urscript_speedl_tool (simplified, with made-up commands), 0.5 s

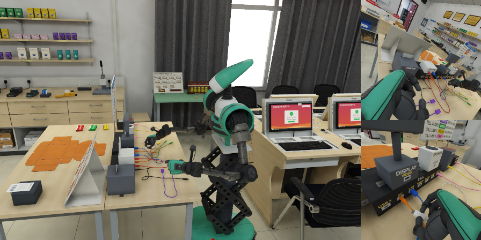R -221 883 1743, -38 89 -26, -57 0 82, 3, tips 20 34 107, 18 58 108, 7 46 62, -10 43 56, -22 42 51. L -6 717 1263, 0 40 92, 100 -1 1, 10, tips 17 -29 106, 17 -65 108, 7 -44 74, -10 -40 66, -21 -39 59. Base. Camera 934, 1 35 94, 100 -3 0

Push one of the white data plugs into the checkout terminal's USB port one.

right: speedl(in_tool([0.041, -0.047, 0.052, -0.35, 0.00, 0.64]), a=5)
right: rq_move(255)
right: set_thumb([-0.001, -0.009, 0.009])
right: set_index([-0.002, 0.006, 0.008])
right: set_middle([0.000, 0.000, 0.000])
right: set_ring([0.000, 0.000, -0.002])
right: set_little([0.000, 0.000, 0.000])
left: speedl(in_tool([0.000, 0.000, 0.000, 0.00, 0.00, 0.00]), a=5)
left: rq_move(228)
left: set_thumb([0.000, 0.000, 0.000])
left: set_index([0.000, 0.000, 0.000])
left: set_middle([0.000, 0.000, 0.000])
left: set_ring([0.000, 0.000, 0.000])
left: set_little([0.000, 0.000, 0.000])
set_base([0.000, 0.000, 0.000])
